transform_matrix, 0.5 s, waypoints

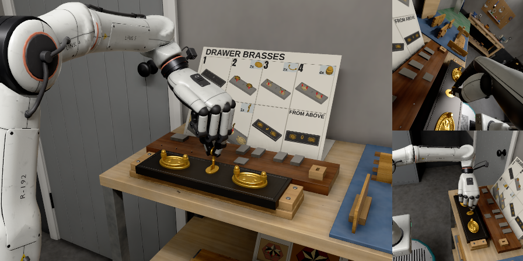R 574 -68 97, -3 -4 -100, -12 -99 4, 0, tips 23 58 176, 24 74 178, 9 64 89, -14 61 80, -31 59 72. Base. Camera -158 -458 471, 80 47 -37, 50 -87 -3
matrix: 0.993 -0.117 -0.028 0.574 -0.118 -0.992 -0.039 -0.068 -0.023 0.042 -0.999 0.097; gripper: 0.000; thumb: 0.023 0.058 0.176; index: 0.024 0.074 0.178; middle: 0.009 0.064 0.089; ring: -0.014 0.061 0.080; little: -0.031 0.059 0.072
base: 0.000 0.000 0.000

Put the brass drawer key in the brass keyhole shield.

matrix: 0.993 -0.117 -0.027 0.574 -0.118 -0.992 -0.039 -0.066 -0.022 0.042 -0.999 0.095; thumb: 0.025 0.065 0.174; index: 0.024 0.069 0.176; ring: -0.015 0.062 0.079; little: -0.030 0.059 0.072
